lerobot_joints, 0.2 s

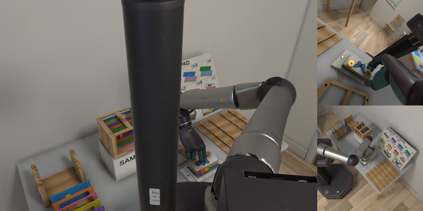R joints 23 88 68 89 108 -102 24, 444 77 62, 0 0 -100, -77 -64 0, 30, tips 15 24 125, 24 69 125, 7 69 126, -10 40 65, -22 39 59. Torso joints 732. Base. Camera -286 121 811, 81 10 -57, 12 -99 -1
{"j1.pos": 22.6, "j2.pos": 87.9, "j3.pos": 68.2, "j4.pos": 88.7, "j5.pos": 107.9, "j6.pos": -101.9, "j7.pos": 24.1, "grip.pos": 31, "thumb_x.pos": 14.6, "thumb_y.pos": 24.3, "thumb_z.pos": 124.6, "index_x.pos": 24.0, "index_y.pos": 69.2, "index_z.pos": 125.3, "middle_x.pos": 6.6, "middle_y.pos": 68.8, "middle_z.pos": 125.6, "ring_x.pos": -10.1, "ring_y.pos": 40.3, "ring_z.pos": 65.1, "little_x.pos": -21.6, "little_y.pos": 39.3, "little_z.pos": 58.9, "t1.pos": 732.0, "forward.pos": 0.0, "left.pos": 0.0, "turn_left.pos": 0.0}

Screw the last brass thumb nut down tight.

{"j1.pos": 18.8, "j2.pos": 82.0, "j3.pos": 62.6, "j4.pos": 96.0, "j5.pos": 100.6, "j6.pos": -98.6, "j7.pos": 7.0, "grip.pos": 31, "thumb_x.pos": 14.8, "thumb_y.pos": 24.2, "thumb_z.pos": 124.7, "index_x.pos": 24.0, "index_y.pos": 69.2, "index_z.pos": 125.3, "middle_x.pos": 6.7, "middle_y.pos": 68.7, "middle_z.pos": 125.6, "ring_x.pos": -10.2, "ring_y.pos": 40.4, "ring_z.pos": 66.2, "little_x.pos": -21.5, "little_y.pos": 39.3, "little_z.pos": 59.7, "t1.pos": 732.0, "forward.pos": 0.0, "left.pos": 0.1, "turn_left.pos": 0.0}
